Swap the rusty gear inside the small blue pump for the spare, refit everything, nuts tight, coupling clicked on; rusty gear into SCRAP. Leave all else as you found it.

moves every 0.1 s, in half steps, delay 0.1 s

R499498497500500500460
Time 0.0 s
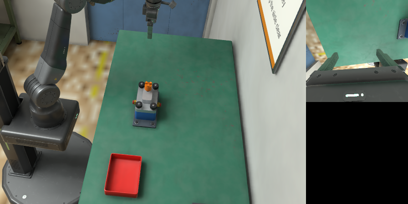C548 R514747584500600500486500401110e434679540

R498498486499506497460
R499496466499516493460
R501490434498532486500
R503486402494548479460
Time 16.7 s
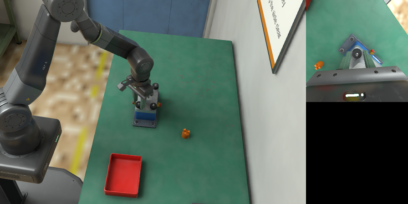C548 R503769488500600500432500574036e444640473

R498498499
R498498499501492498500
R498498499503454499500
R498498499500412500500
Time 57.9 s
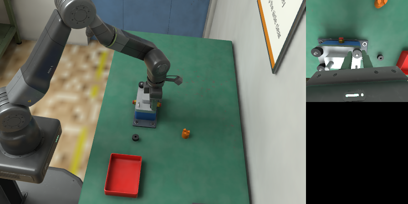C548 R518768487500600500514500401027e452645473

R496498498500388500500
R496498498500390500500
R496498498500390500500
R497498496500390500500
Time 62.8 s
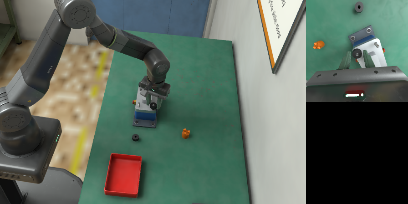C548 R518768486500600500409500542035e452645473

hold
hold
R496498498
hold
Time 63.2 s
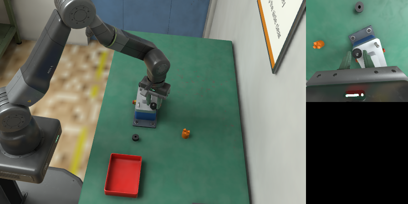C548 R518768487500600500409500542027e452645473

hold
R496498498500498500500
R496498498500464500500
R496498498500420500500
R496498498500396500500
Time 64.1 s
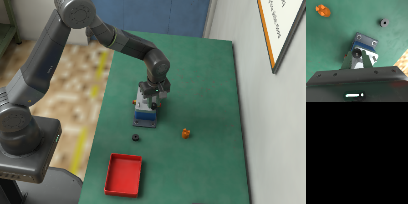C548 R518768487500600500412500453027e452645473

R496498498500390500500
R496498498500390500500
R496498498500390500500
R496498498500390500500
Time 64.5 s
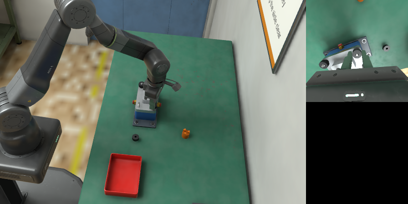C548 R518768487500600500474501403027e452645473

R496498498500392500500
R495498497498390499500
R495498497498390499500
R495498497497390501500
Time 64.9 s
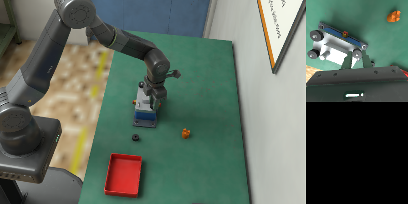C548 R518768487500600501553500415027e452645473

R496498498497390501500
R496498498500390500500
R496498498500390500500
R497498496500392500500
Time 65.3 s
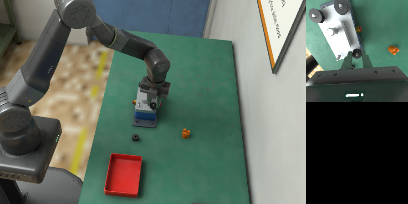C548 R518768487500600500598500482027e452645473

R497498496500392500500
R497498496500390500500
R497498496500390500500
R497498496500390500500
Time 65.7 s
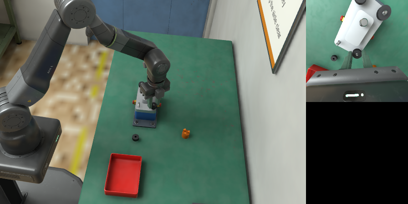C548 R518768487500600500580500560027e452645473

R498498499500394500500
R498498499500428500500
R498498499501472498500
R498498499501494498500
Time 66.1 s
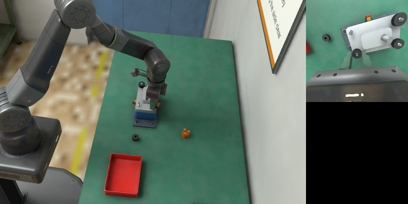C548 R518768487499600500522500598027e452645473

hold
hold
R499498497500500500510
R498498499500500500508
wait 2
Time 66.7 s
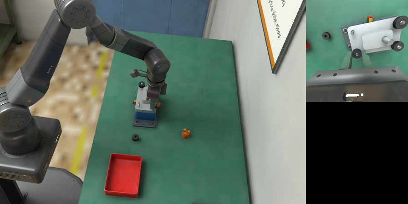C548 R518768487500600500519500598027e452645473

hold
hold
R497498496500504500500
R497496496500538500500
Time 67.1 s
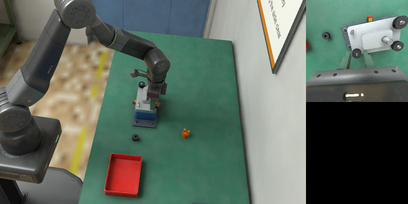C548 R518768487500600500519500598035e452645473

R498494499500580500500
R498492499500602500500
R496492498500608500500
R496492498501610498500
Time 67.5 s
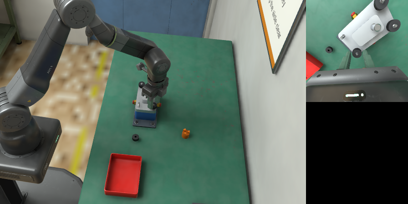C548 R518767487500600500571500570035e452645473

R498492499500610500500
R498492499500610500500
R499496497500610500500
R496498498500608500500
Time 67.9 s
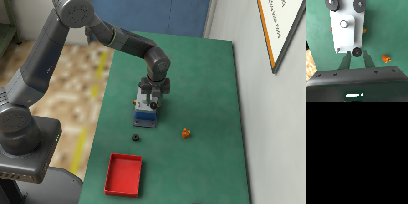C548 R518766487500600500600500495035e451644472

R496498498500608500500
R498498499500610500500
R498498499500610500500
R498498499500608500500
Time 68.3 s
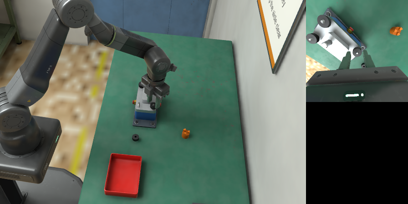C548 R518766487500600500564500423035e451644472

R496498498500608500500
R496498498500610500500
R499498497501610498500
R499498497501608498500
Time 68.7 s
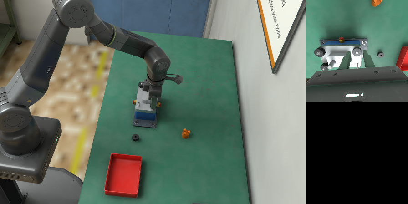C548 R517766487500600500487500401035e451644473

R496498498500608500500
R496500498500610500500
R498504499500610500500
R498506499500610500500
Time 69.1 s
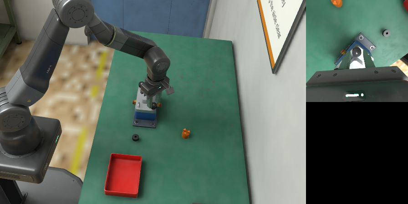C548 R518766487500600500418500442035e451644473

R498506499500608500500
R498504499501608498500
R496504498501606498500
R496502498500572500500
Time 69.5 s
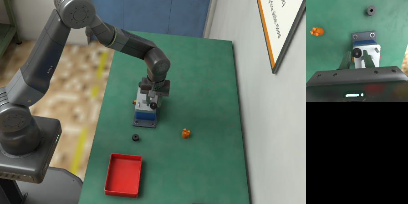C548 R518768487500600500402500520035e452645473

R498500499500530500500
hold
hold
R497498496500498500466
hold
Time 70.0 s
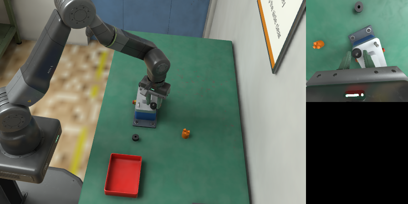C548 R518768487500600500409500542035e452645473

hold
hold
R498498499500498500500
R496500498500464500500
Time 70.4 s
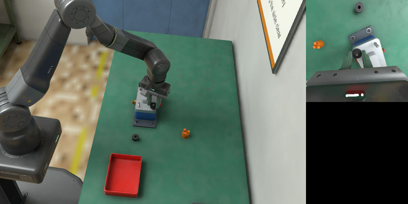C548 R518768487500600500409500541027e452645473

R496500498501420498500
R496500498500396500500
R496500498500390500500
R496500498500390500500
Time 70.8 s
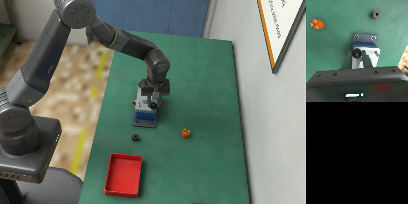C548 R518768487500600500402500483027e452645473

R496500498500392500500
R496500498500392500500
R496500498500390500500
R496500498500390500500
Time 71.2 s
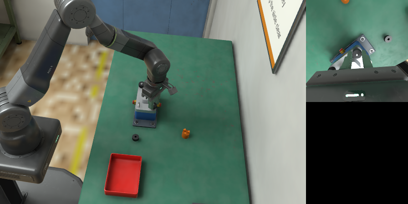C548 R518768487500600500446500416027e452645473

R496500498500390500500
R496500498500390500500
R496500498500390500500
R495500497500390500500
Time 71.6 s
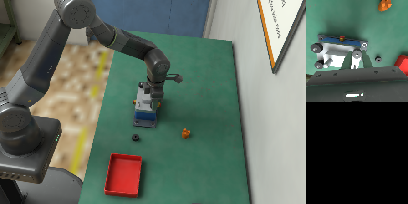C548 R518768487500600500525500403027e452645473

R495500497500390500500
R495500497500390500500
R495500496498390499500
R495500496497392501500
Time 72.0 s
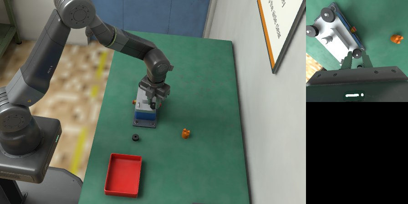C548 R518768487500600501588500453027e452645473

R495500496498392499500
R495500496498390499500
R497500496498390499500
R497500496500390500500
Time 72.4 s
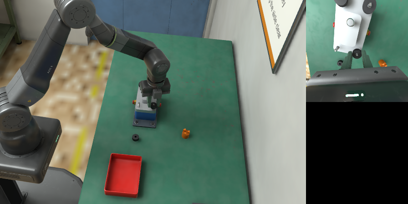C548 R518768487500600500595500533027e452645473

R497500496500390500500
R497500496498392499500
R497500496498394499500
R497500496500428500500
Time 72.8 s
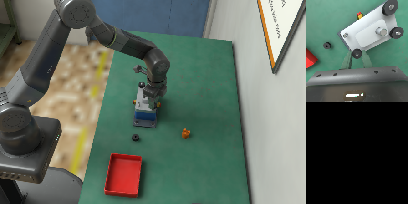C548 R518768487500600500541500591027e452645473

R497500496500470500500
hold
hold
R499500497500502500510
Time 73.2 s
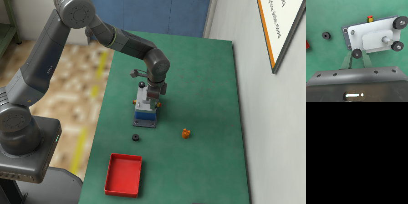C548 R517768487500600500518500598027e452645473

R499500497500502500508
hold
hold
R496498498500504500500
R496494498500536500500
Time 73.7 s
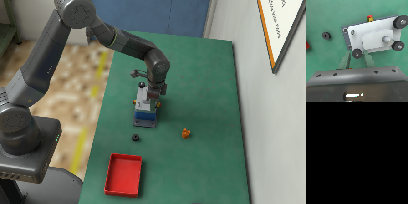C548 R518768486500600500519500598037e452645473

R498492499500580500500
R498492499500604500500
R498492499500608500500
R496492498501610498500
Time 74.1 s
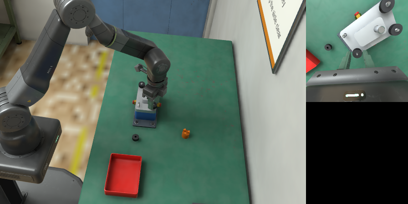C548 R518767487500600500564500577035e452645473

R496492498500610500500
R498494499500608500500
R499496497500608500500
R498498499500610500500
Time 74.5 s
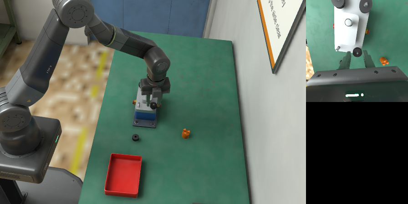C548 R518766487500600500600500506035e451644472

R496498498500610500500
R498498499500610500500
R498498499500610500500
R498498499500608500500
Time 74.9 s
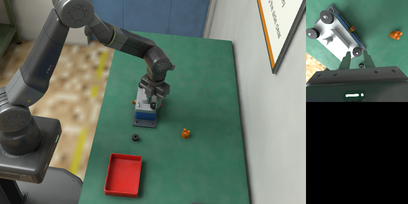C548 R518766487500600500572500430035e451644472

R496498498500608500500
R496498498501610498500
R499498497501610498500
R498498499500608500500
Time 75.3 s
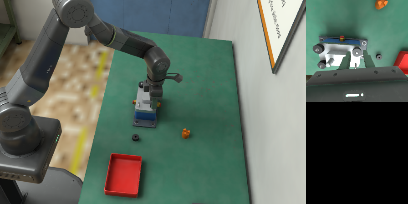C548 R517766487500600500497500400035e451644472

R496498498502608501500
R496500498500610500500
R499504497500610500500
R498506499500608500500
